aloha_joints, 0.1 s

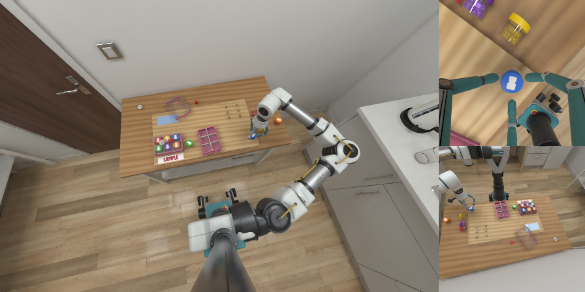R joints 107 69 -90 107 -85 97 32, 488 -310 69, 1 0 -100, -99 -11 -1, 51, tips 0 -32 200, 28 16 200, -28 16 200. Torso joints 250. Base. Camera 146 -21 897, 35 -7 -93, -21 -98 0
[1.872, 1.201, -1.579, 1.861, -1.480, 1.691, 0.556, 0.29, 0.000, -0.032, 0.200, 0.028, 0.016, 0.200, -0.028, 0.016, 0.200, 0.250, 0.000, 0.000, 0.000]

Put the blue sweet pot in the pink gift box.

[1.846, 1.199, -1.590, 1.852, -1.498, 1.670, 0.547, 0.29, 0.000, -0.032, 0.200, 0.028, 0.016, 0.200, -0.028, 0.016, 0.200, 0.250, 0.000, 0.000, 0.000]
